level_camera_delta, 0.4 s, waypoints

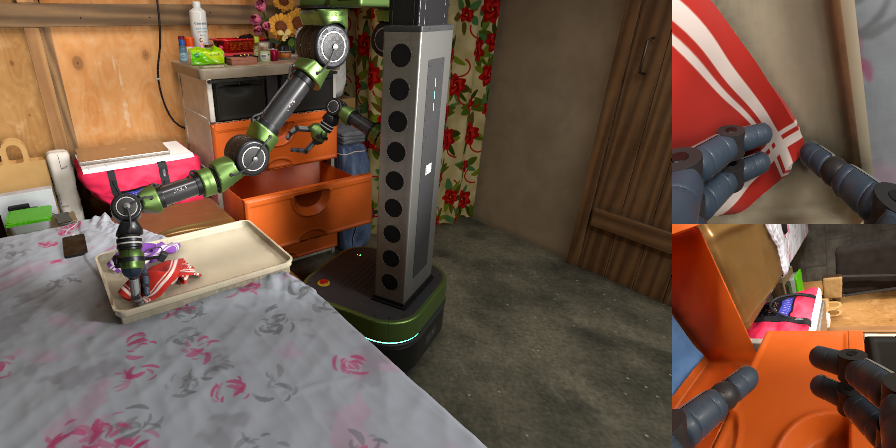R -185 487 1886, -94 31 -15, -31 -95 -5, 36, tips 0 -27 146, 12 26 146, -12 26 146. L -518 676 1034, -3 99 13, 24 13 -96, 20, tips 0 20 145, 12 -17 147, -12 -17 147. Base. Camera 1192, 0 41 91, 100 0 0

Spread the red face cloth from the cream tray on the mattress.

R500500500500500500501t500500500i500500500m500501500 L500503506506500501487t500493501i500508500m500508500 B500500500
